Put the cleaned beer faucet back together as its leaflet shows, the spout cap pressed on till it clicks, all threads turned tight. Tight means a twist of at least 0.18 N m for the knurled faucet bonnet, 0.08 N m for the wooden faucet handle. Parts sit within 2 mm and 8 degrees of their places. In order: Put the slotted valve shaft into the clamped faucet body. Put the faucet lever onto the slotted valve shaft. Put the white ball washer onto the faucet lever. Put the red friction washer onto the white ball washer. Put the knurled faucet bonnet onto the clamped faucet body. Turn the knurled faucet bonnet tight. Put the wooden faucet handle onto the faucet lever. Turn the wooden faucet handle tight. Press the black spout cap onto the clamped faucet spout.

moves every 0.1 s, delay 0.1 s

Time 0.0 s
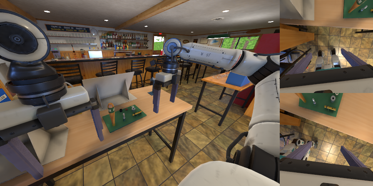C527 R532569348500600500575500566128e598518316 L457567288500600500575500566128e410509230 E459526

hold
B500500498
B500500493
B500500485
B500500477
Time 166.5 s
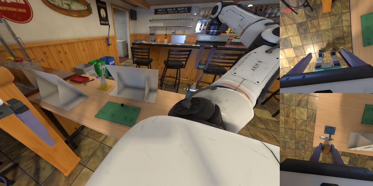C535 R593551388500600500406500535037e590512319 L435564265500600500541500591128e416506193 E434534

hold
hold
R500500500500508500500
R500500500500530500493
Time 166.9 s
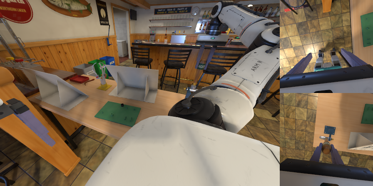C535 R593551388500600500409500540035e590512319 L435564265500600500541500591128e416506193 E434534

R500500500500549500504e499494497
R500500500500555500500
R500500500500556499500
R499500501500556499500e497493497
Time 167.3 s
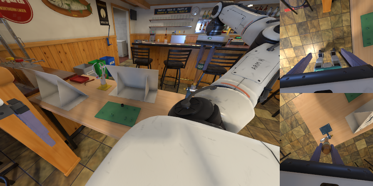C535 R593551388500600500465500594035e590510318 L435564265500600500541500591128e416506193 E434534

R499500501500555499500
R499500501500555499500
R500500501500556499500e496491498
R500500501500556499500
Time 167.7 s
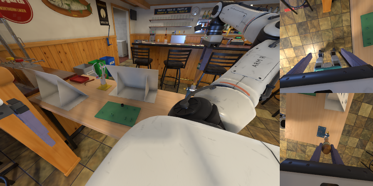C535 R593551388500600500548500588035e589507317 L435564265500600500541500591128e416506193 E434534

R499500502500556499500
R500500502500556500500
R500500502500556500500e494490500
R500500503499556499500
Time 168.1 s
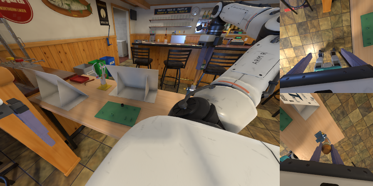C535 R593551388500600501598500520035e587503316 L435564265500600500541500591128e416506193 E434534

R500500503500556500500
R501500502500555500500e494490499
R501500503500555500500
R501500503500556500500
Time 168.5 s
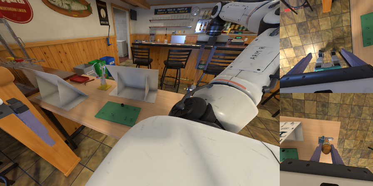C535 R593552388500600500580500440035e585500315 L435564265500600500541500591128e416506193 E434534

R501500502500556500500e491490501
R502500502500556500500
R502500502500556500500
R502500502500556500500e490489501
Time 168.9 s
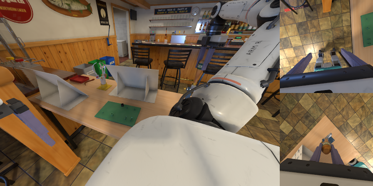C535 R592551388500600500506500400035e582495315 L435564265500600500541500591128e416506193 E434534

R502500501500553500500e494494501
R502500501500545500500
R501500501500539500500e500500501
R500500501500537500500e502502501
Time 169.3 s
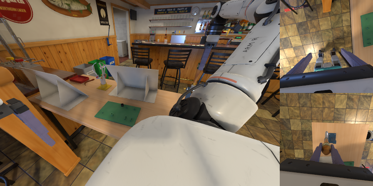C535 R593552388500600500441500419036e580494315 L435564265500600500541500591128e416506193 E434534

R500500502500531500504
R501500501500517500500
R501500501500506500500
hold
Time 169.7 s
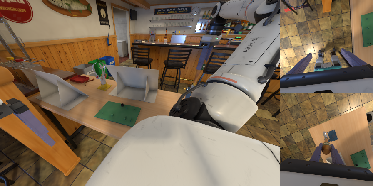C535 R593551388500600501421500438035e580494315 L435564265500600500541500591128e416506193 E434534

hold
R501500501500501500504
hold
hold
R501500501500501500513
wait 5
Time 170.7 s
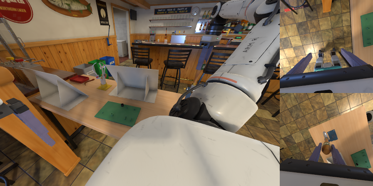C535 R593551389500600501421500439048e580494315 L435564265500600500541500591128e416506193 E434534

R497500503
R491500511
R485500519
R480501525500499499500
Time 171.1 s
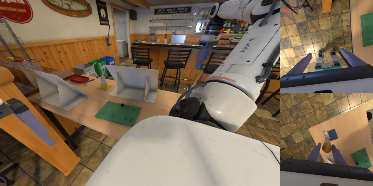C535 R590551392499600501421500439048e577495320 L435564265500600500541500591128e416506193 E434534

R479500524500497499500
R481500516500493500500
R480500506500486501500
R475500499500475501500
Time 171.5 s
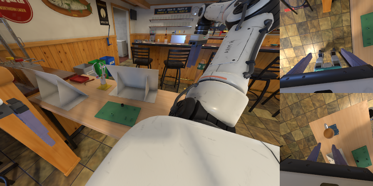C535 R581551400500600500426500433048e572496326 L435564265500600500541500591128e416506193 E434534

R470500495500467500500
R468499493500464500500e502493491
R468499493500464501500e501494493
R469500493500464501500
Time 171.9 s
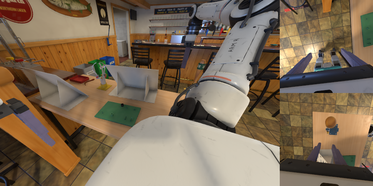C535 R568551398500600500468500405048e573494324 L435564265500600500541500591128e416506193 E434534

R469500494500464501500
R468500494500465501500
R468500493500465500500
R468500493500464500500
